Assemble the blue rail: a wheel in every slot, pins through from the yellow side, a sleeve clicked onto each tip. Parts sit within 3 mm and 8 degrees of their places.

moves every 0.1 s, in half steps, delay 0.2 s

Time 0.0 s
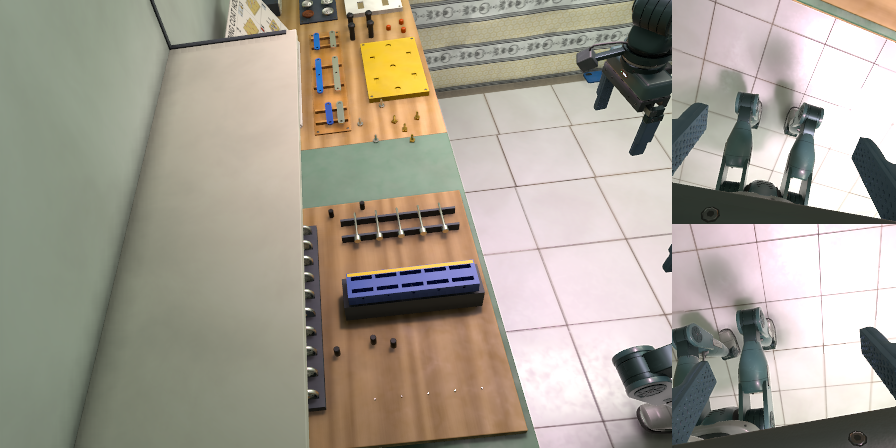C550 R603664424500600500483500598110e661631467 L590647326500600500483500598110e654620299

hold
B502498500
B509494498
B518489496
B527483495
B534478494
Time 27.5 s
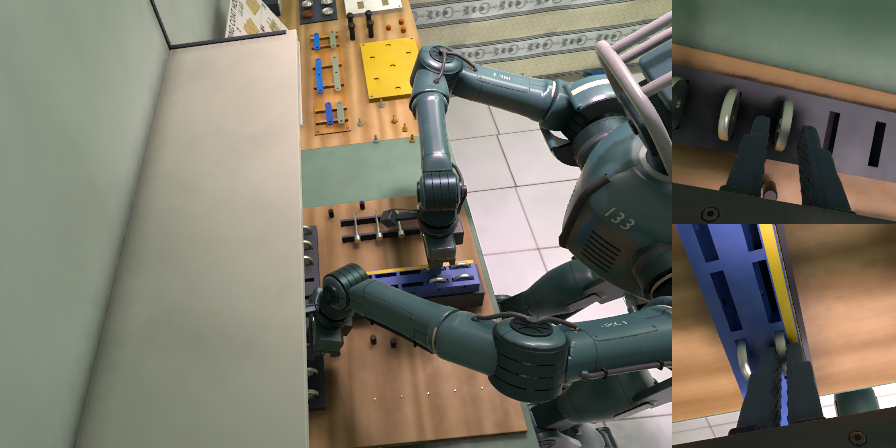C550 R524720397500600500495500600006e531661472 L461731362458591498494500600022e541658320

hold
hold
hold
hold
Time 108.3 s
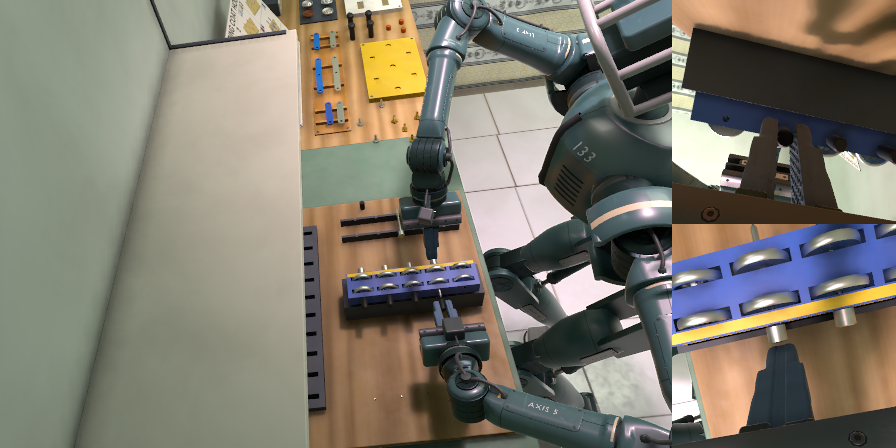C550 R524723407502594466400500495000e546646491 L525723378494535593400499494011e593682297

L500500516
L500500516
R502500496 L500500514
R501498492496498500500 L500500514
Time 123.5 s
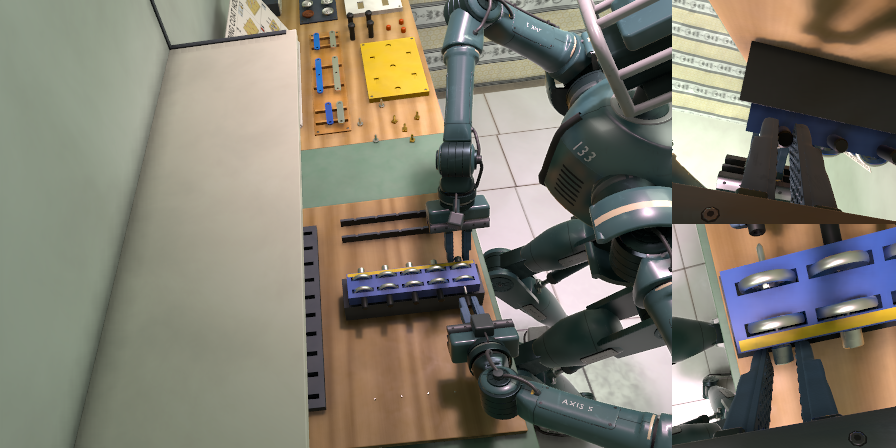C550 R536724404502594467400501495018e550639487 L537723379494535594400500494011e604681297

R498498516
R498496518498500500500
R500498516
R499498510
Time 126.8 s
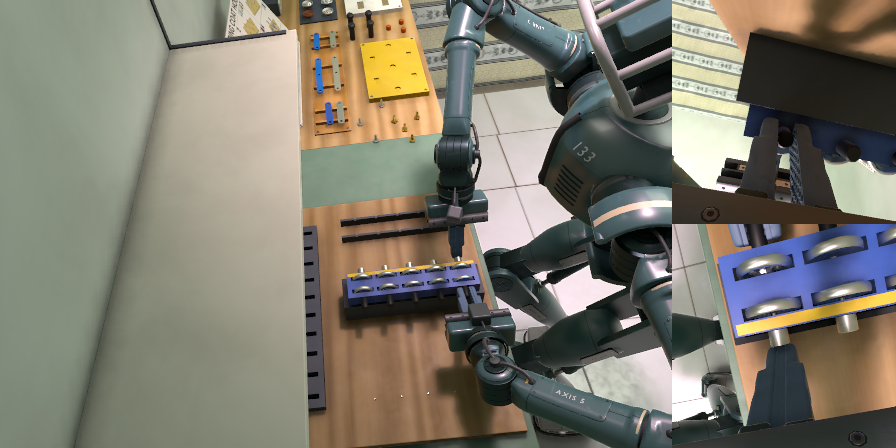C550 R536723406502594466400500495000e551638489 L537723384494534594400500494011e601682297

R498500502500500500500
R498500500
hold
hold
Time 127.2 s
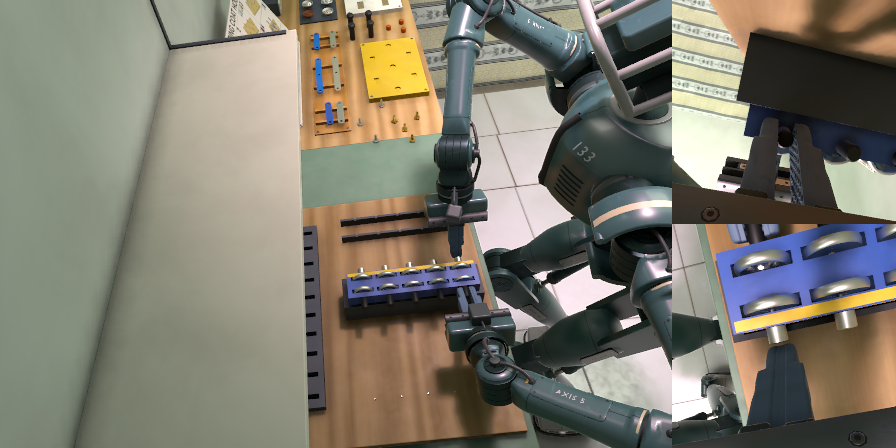C550 R536723407502594466400500495000e551638490 L537723384494534594400500494011e601682297

hold
L499500494500500500511
hold
hold
hold
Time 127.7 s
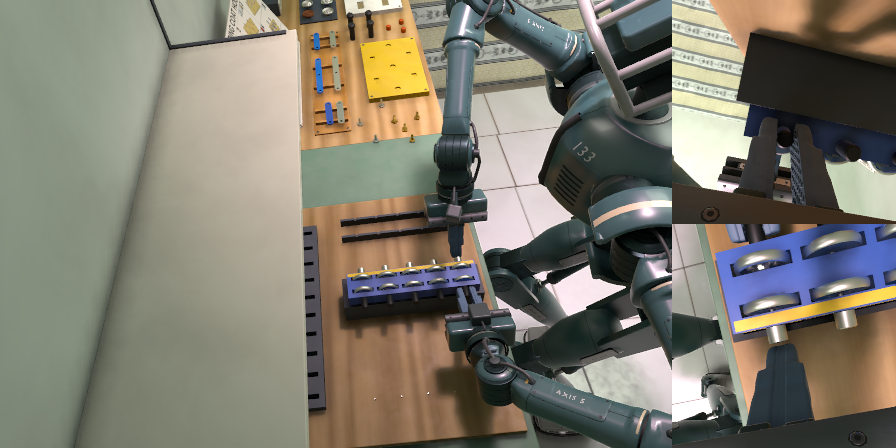C550 R536723407502594466400500495000e551638490 L537723384494534594400500494021e602682297

R500494504 L501498494
R499482512 L502498482
R495470529500500500528 L498492464494500501506
R485464548 L494484448486500500500
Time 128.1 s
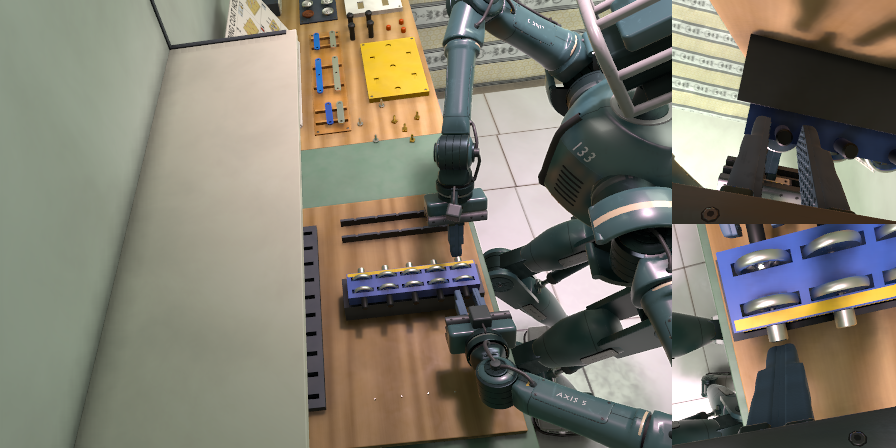C550 R536722408502594466400500495000e551637490 L537723383494534594400500494022e602682297

R475464565 L487472441472500499500
R465466579 L477462440455500497500
R463472581 L471456443449500496500
R465476577 L470456447455500497500
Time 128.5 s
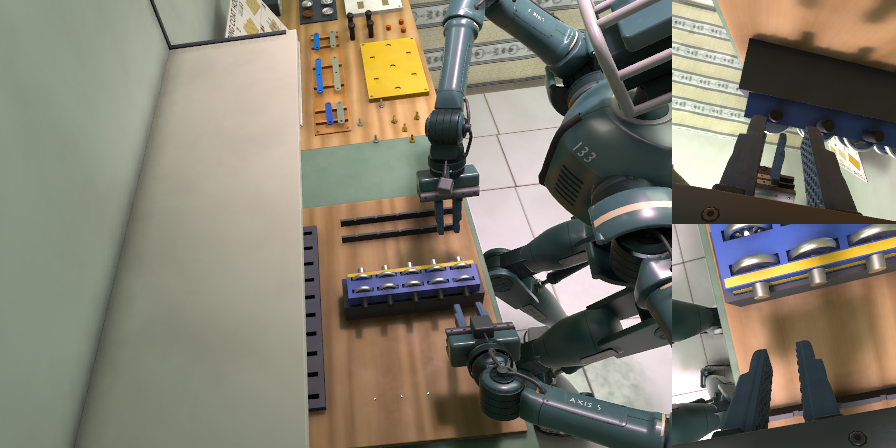C550 R532715418502594465400500495024e554636501 L536719372495547588400499494028e607680297

R473480560 L475466457470498497500
R483486540 L484478470484500498500
R490492521 L492486483
R495496509
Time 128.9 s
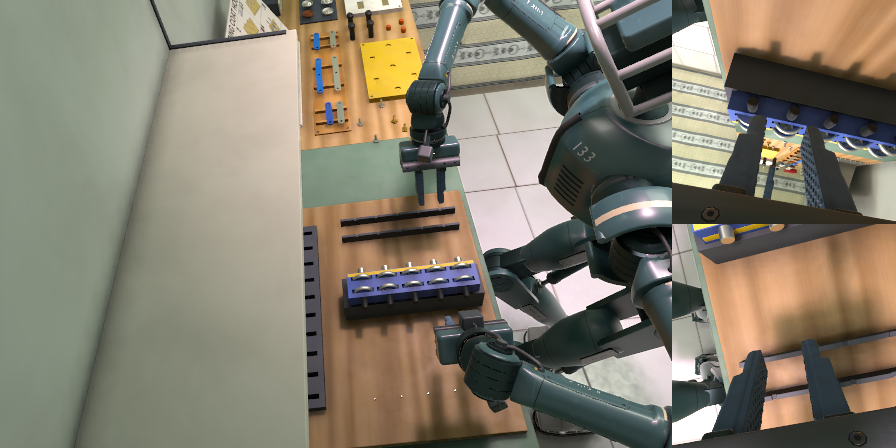C550 R526710433502594465400500495028e558638516 L530710361496570571400500494028e602680297

hold
hold
hold
hold
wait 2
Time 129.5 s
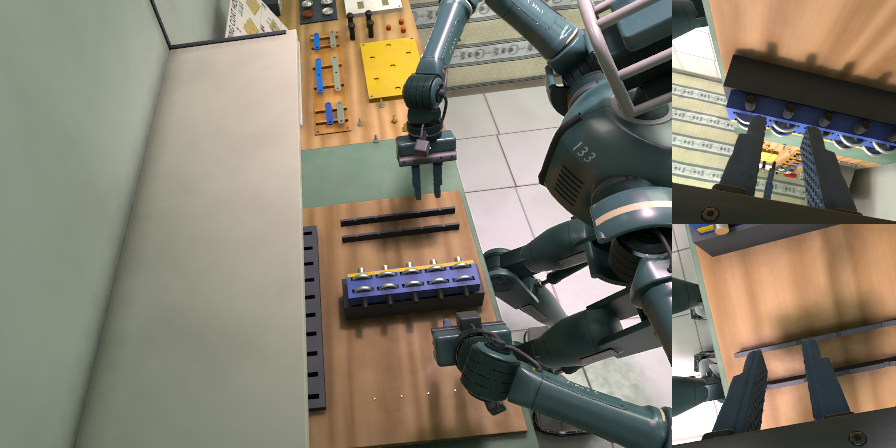C550 R525709434502594465400500495028e558638517 L529710360496570571400500494028e601680297

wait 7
R500500498
hold
hold
hold
hold
hold
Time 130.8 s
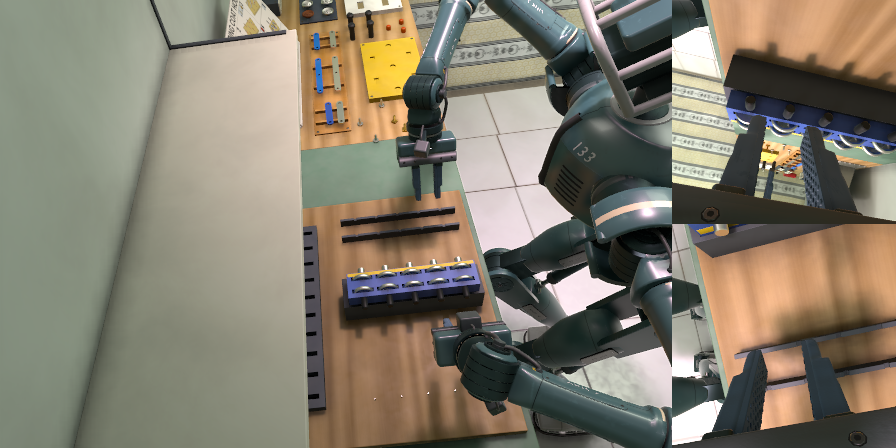C550 R525709434502594465400500495028e558638516 L529710360496570571400500494028e601680297

hold
hold
hold
hold
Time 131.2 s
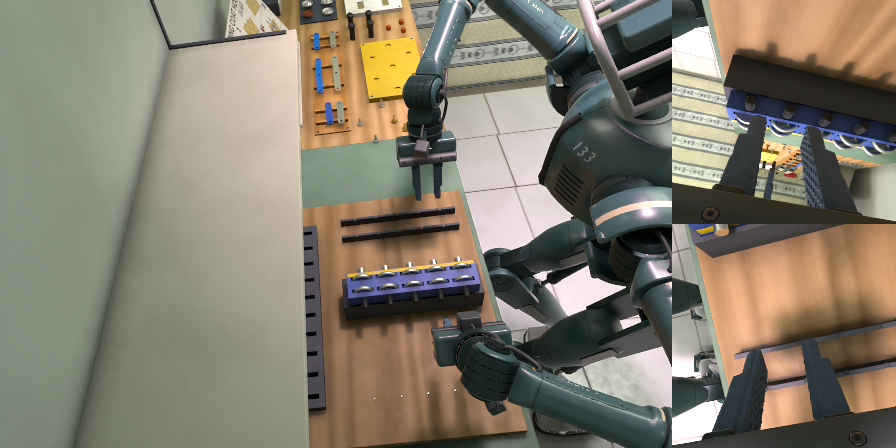C550 R525709434502594465400500495028e558638516 L529710360496570571400500494028e601680297

done
